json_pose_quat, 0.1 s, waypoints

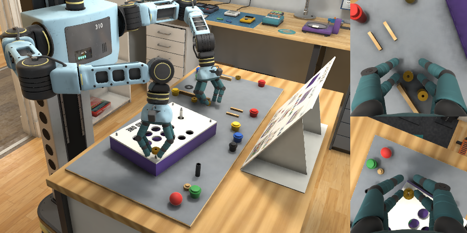R 570 -165 103, 18 -29 -94, -85 -52 0, 18, tips 19 -17 131, 19 17 131, -19 17 131, -19 -18 131. L 461 283 42, 31 -15 -94, -41 -91 1, 38, tips 18 27 131, 19 -27 131, -19 -27 131, -19 27 131. Base. Camera 1082 -743 679, -52 68 -52, 78 63 3
{"right": {"position": [0.570, -0.165, 0.103], "rotation": [0.082, 0.860, -0.481, 0.151], "gripper": 0.018, "thumb": [0.019, -0.017, 0.131], "index": [0.019, 0.017, 0.131], "middle": [-0.019, 0.017, 0.131], "ring": [-0.019, -0.018, 0.131]}, "left": {"position": [0.461, 0.283, 0.042], "rotation": [0.040, 0.963, -0.206, 0.169], "gripper": 0.038, "thumb": [0.018, 0.027, 0.131], "index": [0.019, -0.027, 0.131], "middle": [-0.019, -0.027, 0.131], "ring": [-0.019, 0.027, 0.131]}, "base": [0.000, 0.000, 0.000]}

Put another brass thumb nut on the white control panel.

{"right": {"position": [0.570, -0.165, 0.093], "rotation": [0.085, 0.860, -0.479, 0.152], "thumb": [0.019, -0.017, 0.132], "middle": [-0.019, 0.009, 0.128], "ring": [-0.019, -0.010, 0.129]}, "left": {"position": [0.461, 0.283, 0.034], "rotation": [0.037, 0.963, -0.205, 0.170], "gripper": 0.027, "thumb": [0.018, 0.022, 0.131], "index": [0.019, -0.022, 0.131], "middle": [-0.019, -0.022, 0.131], "ring": [-0.019, 0.022, 0.131]}}
